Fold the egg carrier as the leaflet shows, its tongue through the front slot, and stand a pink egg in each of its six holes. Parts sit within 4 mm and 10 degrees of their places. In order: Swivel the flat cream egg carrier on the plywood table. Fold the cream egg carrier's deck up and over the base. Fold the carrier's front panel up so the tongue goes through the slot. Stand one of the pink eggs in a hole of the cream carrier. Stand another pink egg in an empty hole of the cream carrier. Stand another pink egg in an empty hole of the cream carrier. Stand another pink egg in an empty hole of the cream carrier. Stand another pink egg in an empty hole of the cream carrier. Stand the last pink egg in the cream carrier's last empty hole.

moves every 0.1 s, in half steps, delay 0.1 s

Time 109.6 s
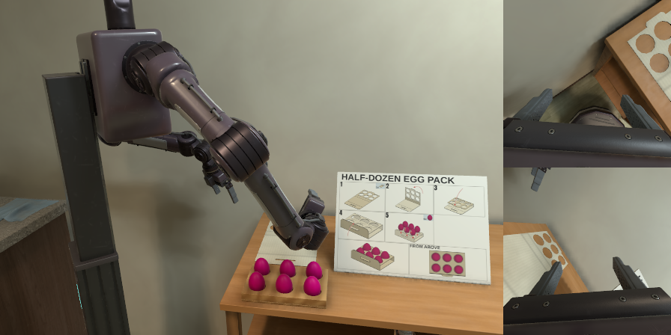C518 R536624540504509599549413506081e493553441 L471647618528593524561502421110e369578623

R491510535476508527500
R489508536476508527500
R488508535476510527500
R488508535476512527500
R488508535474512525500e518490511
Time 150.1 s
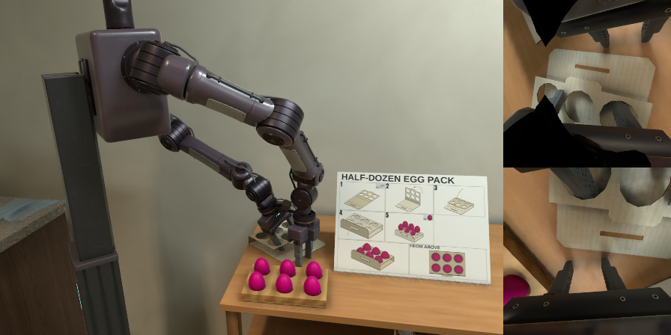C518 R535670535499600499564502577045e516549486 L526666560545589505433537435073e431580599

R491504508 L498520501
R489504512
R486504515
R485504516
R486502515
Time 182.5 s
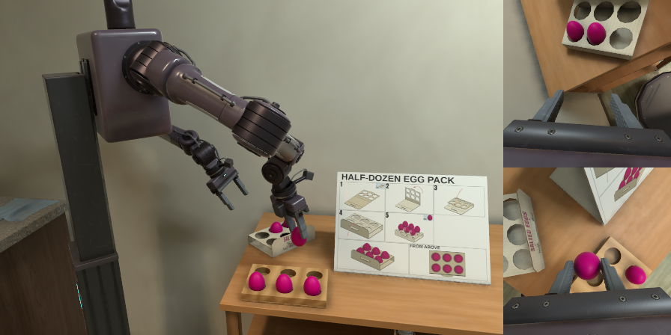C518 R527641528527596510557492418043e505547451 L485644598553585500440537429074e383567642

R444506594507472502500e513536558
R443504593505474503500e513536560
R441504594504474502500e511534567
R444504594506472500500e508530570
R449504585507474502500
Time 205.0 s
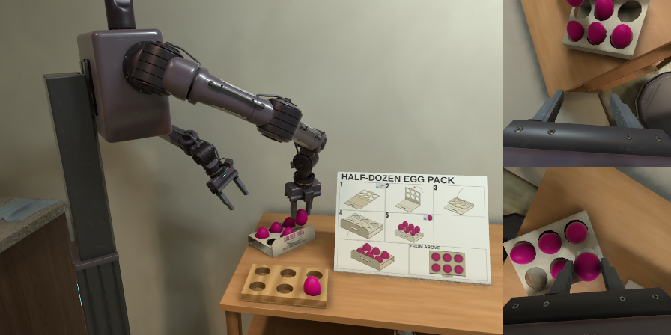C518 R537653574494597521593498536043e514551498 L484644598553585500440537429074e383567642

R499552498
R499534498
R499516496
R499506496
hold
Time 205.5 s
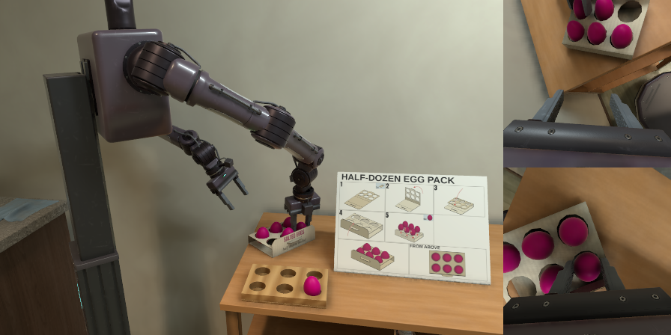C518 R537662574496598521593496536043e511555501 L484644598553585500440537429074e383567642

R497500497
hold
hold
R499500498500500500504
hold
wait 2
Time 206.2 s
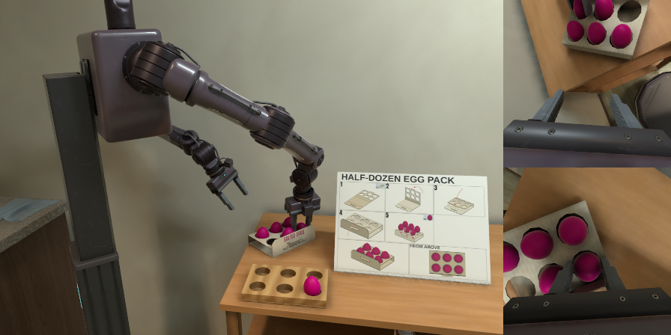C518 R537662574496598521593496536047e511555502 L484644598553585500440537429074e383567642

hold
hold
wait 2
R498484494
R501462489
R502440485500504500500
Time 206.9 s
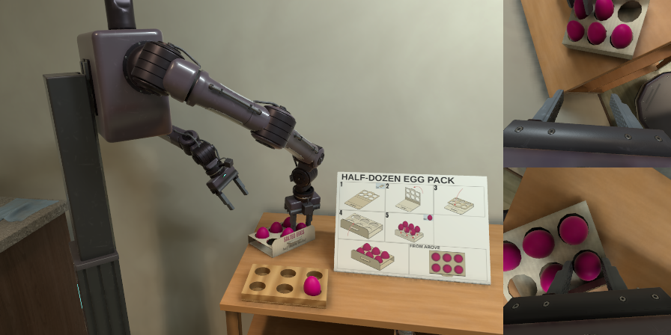C518 R537658573496598521593496536047e513554499 L484644598553585500440537429074e383567642

R498428480500508500500
R496438469503516500500e516472446
R495466449502526499500e507486438
R495486440500534500500
R494496436500536500500
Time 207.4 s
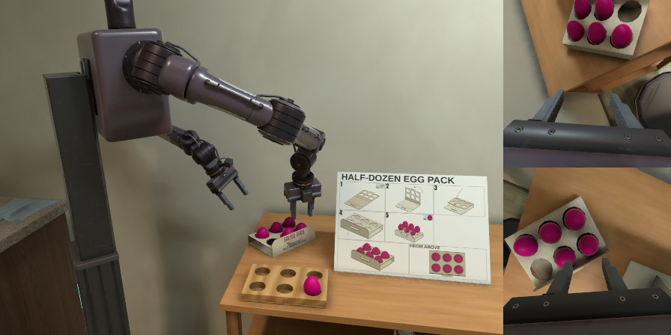C518 R537646565500597522598495520047e516549485 L484644598553585500440537429074e383567642

R494498436502536499500
R494500439502536499500
R494500439502536499500
R496498437502536499500
R494498436502536499500
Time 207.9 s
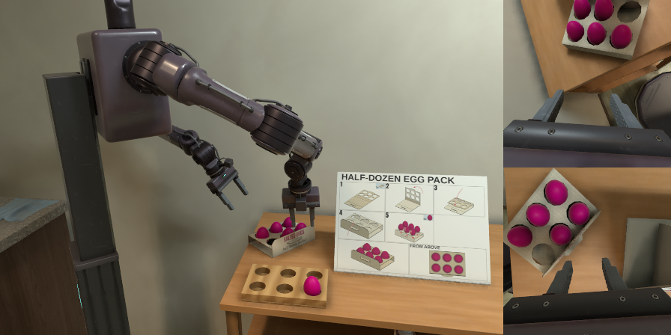C518 R536646547509597522599494485047e512549467 L484644597553585500440537429074e383567642

R496500437502536499500
R494500436502536499500
R494498436502536499500
R493498437502536499500
R494500439502536499500
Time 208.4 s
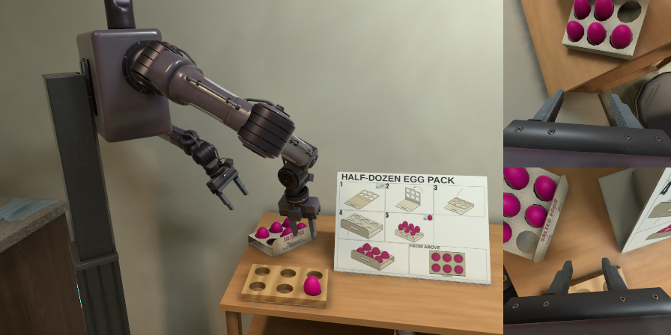C518 R535646529517597519587494451047e506546452 L485644597553585500440537429074e383567642

R496500437502536499500e484478466
R493498437502536499500
R493498437499536498500
R494498436499536498500
R494498436502536499500
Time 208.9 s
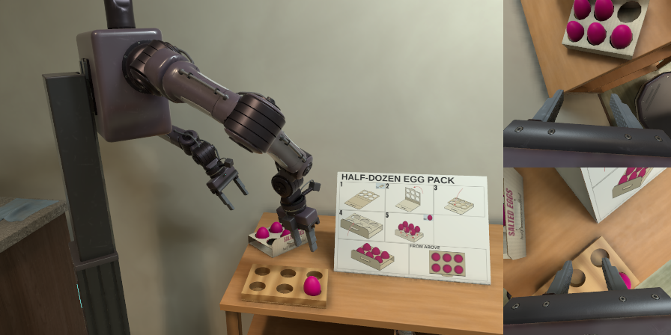C518 R534646510525596511562493422047e500539439 L485644597553585500440537429074e383567642

R494500436502536499500
R492500436502536499500
R492500433502536499500
R493506440500536497500
R495516454500536497500
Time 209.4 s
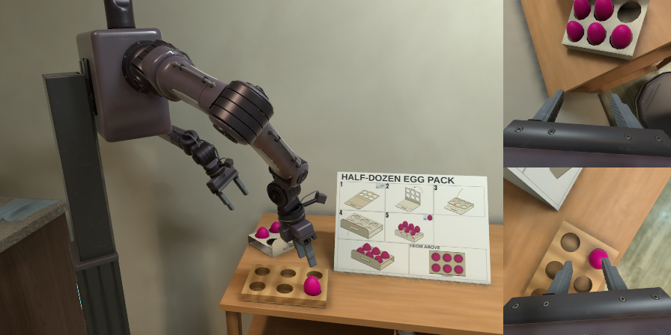C518 R533646493528596504534494406047e495533433 L485644597553585500440537429074e383567642

R496516471500528500500
R496506490500512500500
hold
R496498501500500500500
hold
hold
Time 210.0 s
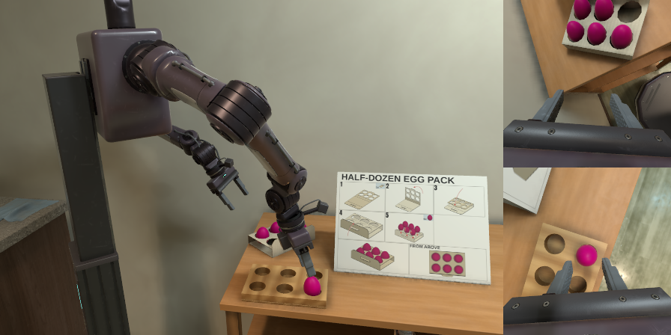C518 R532649489529596499519494402047e494533432 L485644597553585500440537429074e383567642

R503514500498500501507
R508530501498500504500
R510540502
R511542501498498504500
R507536499
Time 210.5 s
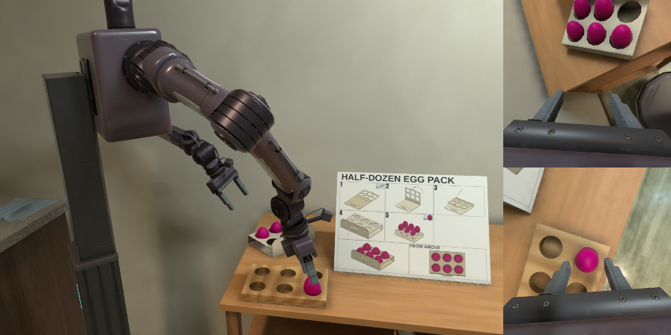C518 R535656489526596499519493402054e495537435 L485644597553585500440537429074e383567642

R503524500500500503500
R500510500
hold
hold
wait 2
R498498501
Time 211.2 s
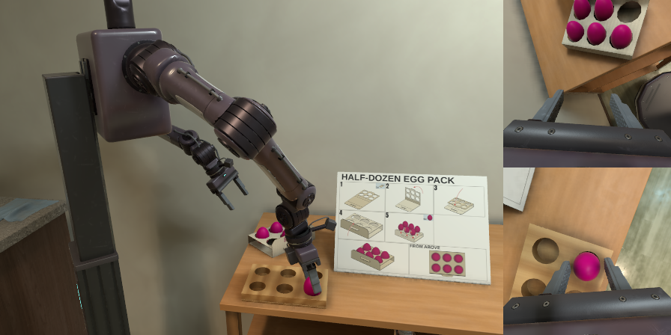C518 R536661489524597498520493402054e496541437 L485644597553585500440537429074e383567642

hold
hold
R498498501500500500497
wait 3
R497498500500500500497
hold
R497498500499500498497
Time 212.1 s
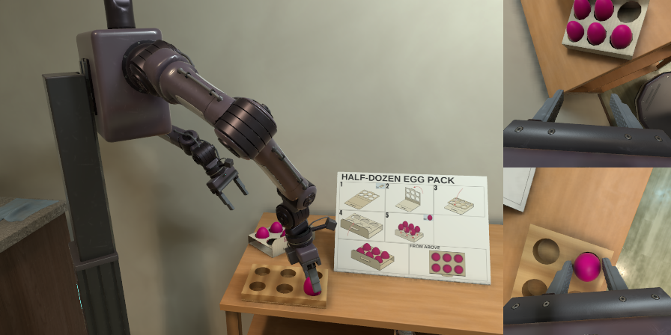C518 R536661489524597498520493402048e497541437 L485644597553585500440537429074e383567642

hold
R497500503500500500497
hold
R498498501500500500497
hold
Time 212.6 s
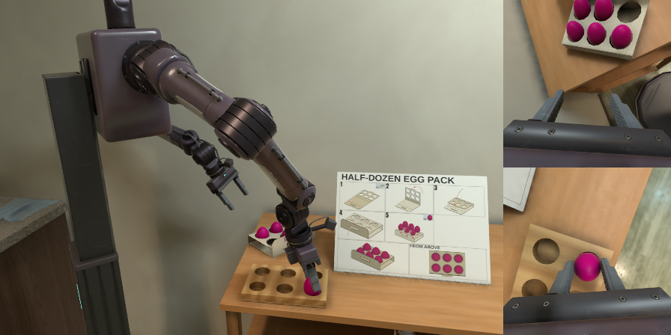C518 R536661489524597498519493402042e497541438 L485644597553585500440537429074e383567642

R497494500
R497474500
R498448501
R497424508
R492414518500498500500
R490434528502486499500
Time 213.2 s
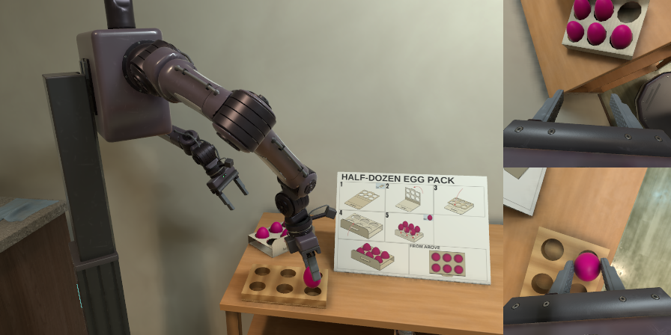C518 R536650490525597498519493402042e496536435 L485644597553585500440537429074e383567642

R488464532503474500500
R488482535501468502500
R487488540501464502500e509502508
R484496546503464500500e512504511
R483498547503466500500
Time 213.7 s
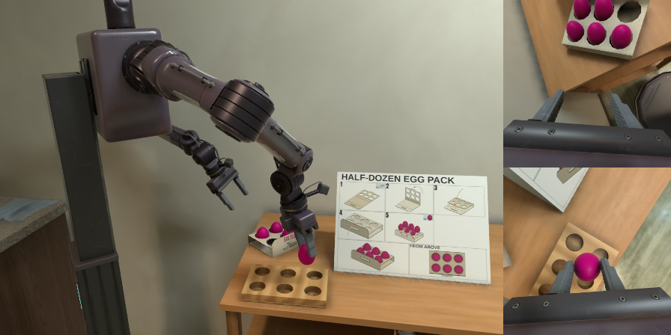C518 R533640498524597505542495410042e496532433 L485644597553585500440537429074e383567642

R483500547503466500500
R483500547503466500500
R483502547503466500500
R483502547503466500500
R483500547503466500500
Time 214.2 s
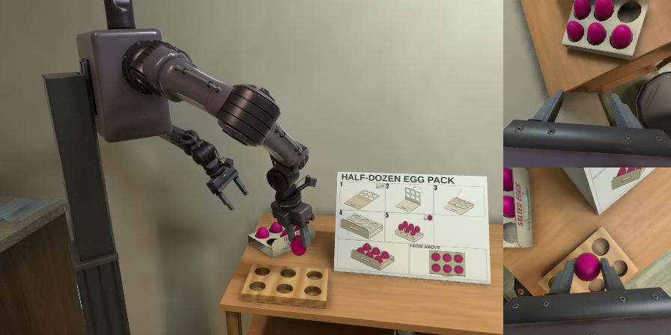C518 R529641512520597515570497428042e498536437 L485644597553585500440537429074e383567642

R481500548503464500500
R481502548503464500500
R481502548503466500500
R483500547503466500500
R481500546503466500500
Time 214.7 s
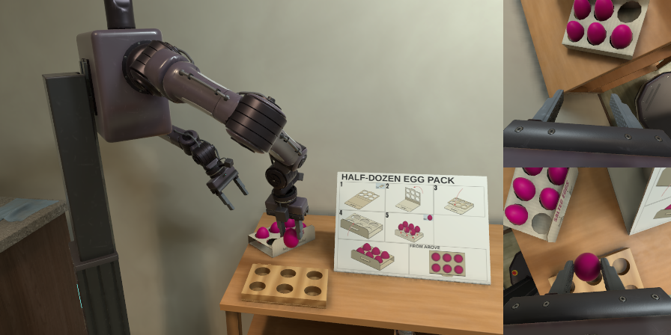C518 R524642525513596523590499456042e502541442 L485644597553585500440537429074e383567642

R481500546503466500500
R481500546502466499500
R481500546502466499500
R480502547501466502500e521512540
R481502546501466502500
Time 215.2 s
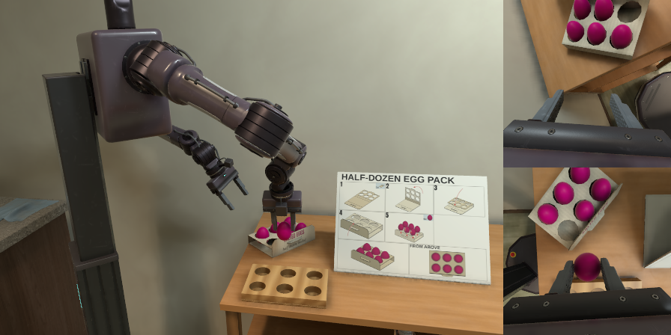C518 R520642538504596528599499488042e505545450 L485644597553585500440537429074e383567642

R481500546503466500500
R483500544503466500500
R483500544503466500500
R482500543503466500500
R482500540503468500500
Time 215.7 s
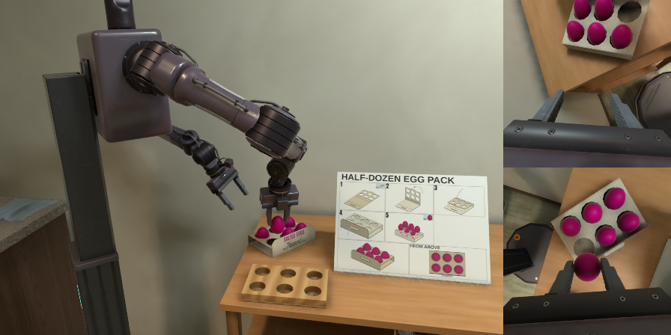C518 R515643552492595530597500524042e511549464 L485644597553585500440537429074e383567642

R489500523500480500500
R495498507500494500500
hold
hold
hold
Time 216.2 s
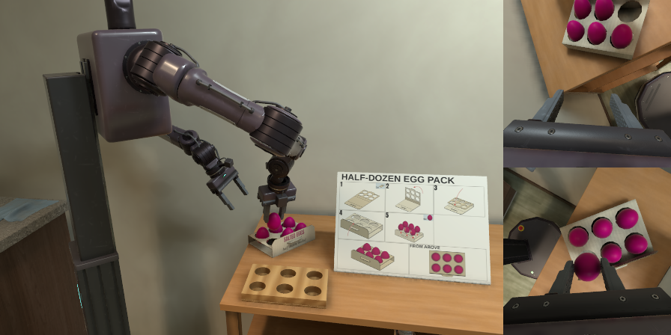C518 R513643556488595529593500536042e512550467 L484644598553585500440537429074e383567642

hold
R499500498
hold
hold
hold
R497522500497500497500
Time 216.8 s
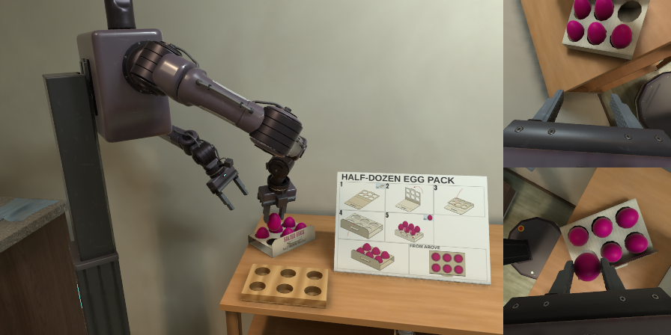C518 R513643556488595529593500536042e512550467 L484644598553585500440537429074e383567642

R497548500493500495500
R497562500
R497562500
R496552498500500497500
R499534498
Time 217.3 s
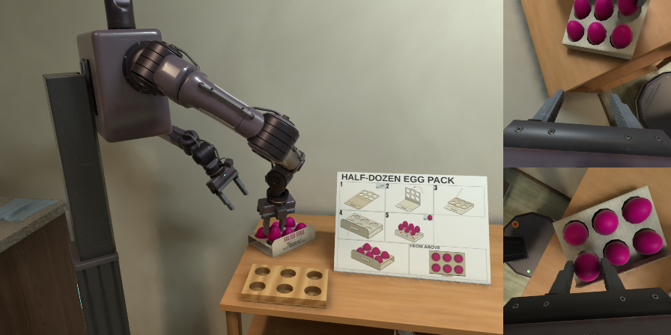C518 R513656556490596526593500536042e510555472 L484644598553585500440537429074e383567642

R500518497
R500506497
R500500497500502500500
R500500497
hold
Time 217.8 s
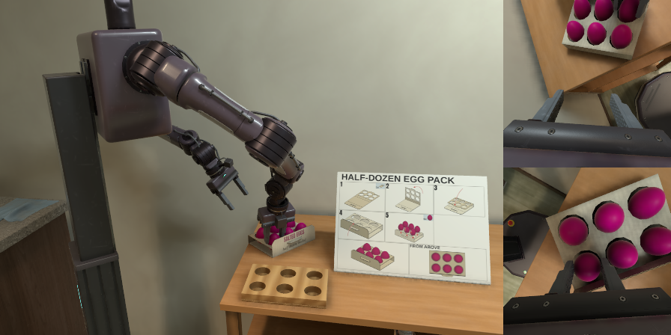C518 R513662556491596526593499535042e509557473 L484644598553585500440537429074e383567642

hold
R499500498500500500505
hold
hold
hold
hold
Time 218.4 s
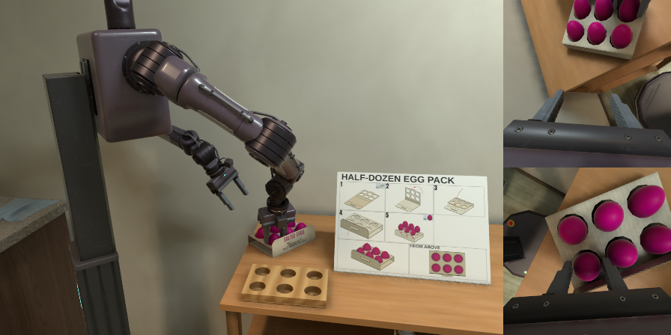C518 R513662556491596526594499535047e509558473 L485644598553585500440537429074e383567642

hold
hold
hold
R499490498
R500478494e509484495
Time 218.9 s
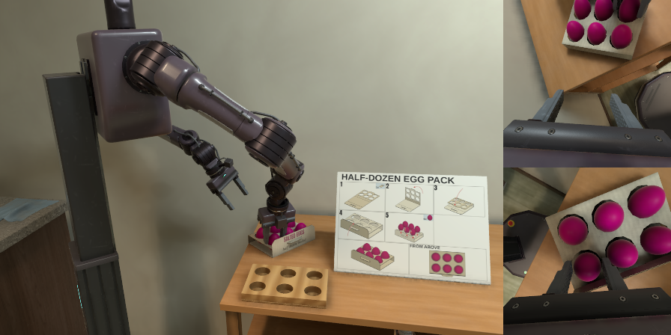C518 R513662556491596526594499535047e509558473 L484644598553585500440537429074e383567642

R502462490
R502446490
R501442492
R500446494
R499462498
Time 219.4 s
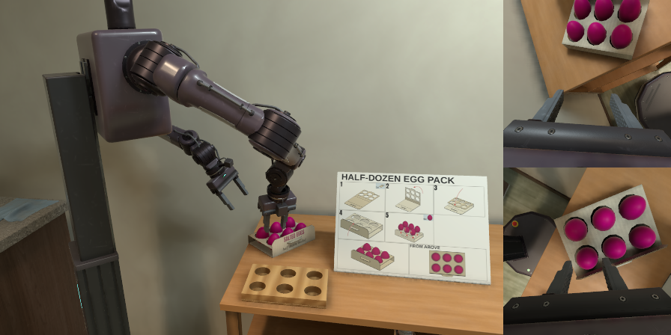C518 R514649554491596527594499535047e511552468 L484644597553585500440537429074e383567642

R498482501
hold
hold
hold
R489480491500500500540
R479460482500500500540
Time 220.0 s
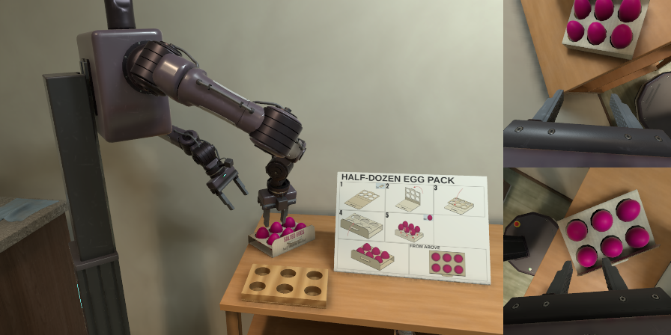C518 R514646554491596526594499535047e512550467 L485644598553585500440537429074e383567642

R471440473500500500540
R465428467500500500540
R468430470500498500540
R473442476500498500529
R482468486
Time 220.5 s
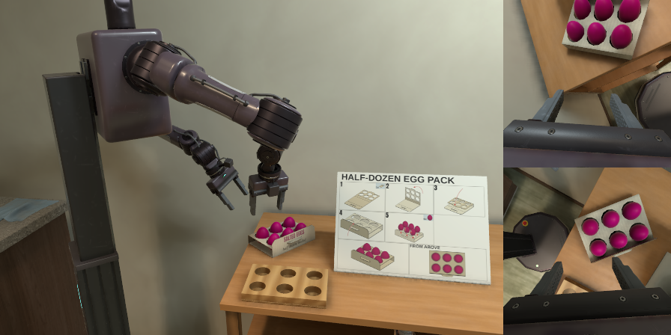C518 R506628546491596526593499536087e510542455 L484644597553585500440537429074e383567642

R493490495
hold
hold
hold
hold
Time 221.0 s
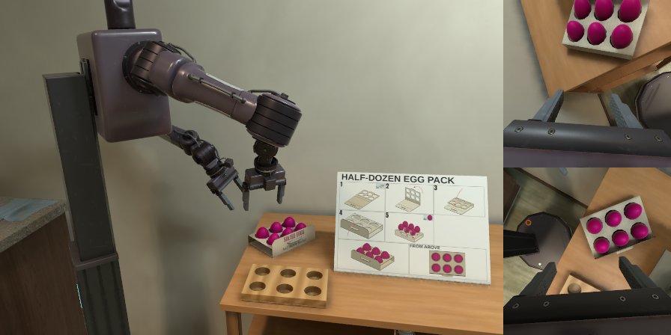C518 R505626545491596526593499536100e510541455 L485644598553585500440537429074e383567642

hold
hold
hold
hold
hold
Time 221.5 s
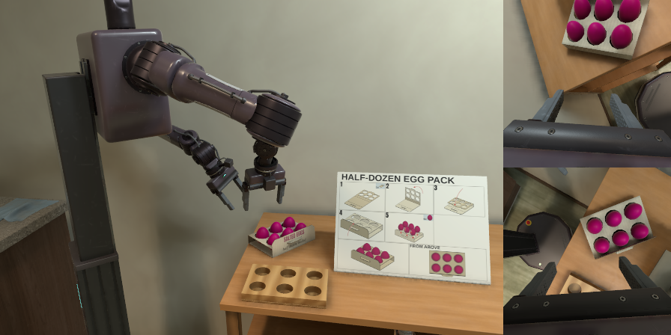C518 R505626545491596526593499536100e510541455 L484644597553585500440537429074e383567642

hold
hold
hold
hold
hold
